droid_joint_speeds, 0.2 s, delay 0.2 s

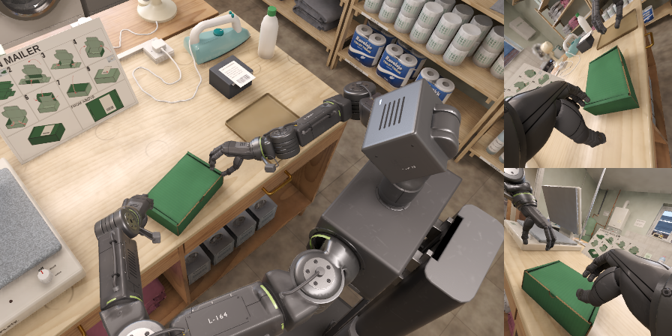R joints 57 39 -81 126 10 -49 85, 462 36 1007, 20 52 -83, 86 31 41, 22, tips 13 22 104, 18 57 105, 4 57 105, -11 59 103, -23 60 92. L joints 91 70 -107 103 110 -38 -37, 506 266 980, 5 -6 -100, -57 82 -7, 60, tips 13 -3 104, 18 -76 105, 3 -76 105, -10 -76 102, -23 -78 91. Torso joints 776. Base. Camera 49 502 1945, 31 -47 -83, -76 -65 9

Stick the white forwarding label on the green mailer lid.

[0.00, 0.00, 0.00, 0.00, 0.00, 0.00, 0.00, 0.71, 0.000, 0.000, 0.000, 0.000, 0.000, 0.000, 0.000, 0.000, 0.000, 0.000, 0.000, 0.000, 0.000, 0.000, 0.000, 0.00, 0.01, 0.02, 0.00, 0.01, -0.02, -0.01, 0.25, 0.000, 0.000, 0.000, 0.000, 0.000, 0.000, 0.000, 0.000, 0.000, 0.000, 0.000, 0.000, 0.000, 0.000, 0.000, 0.000, 0.000, 0.000, 0.00]
